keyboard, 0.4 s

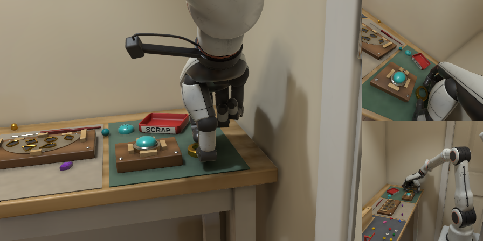R 19 287 668, 0 100 0, -7 0 100, 28, tips 24 32 155, 23 100 157, 9 62 105, -14 57 94, -30 55 85. Camera 289, -2 33 95, 100 6 0

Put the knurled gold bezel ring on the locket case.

> x12 thumb 1 8 0 index 2 -9 0
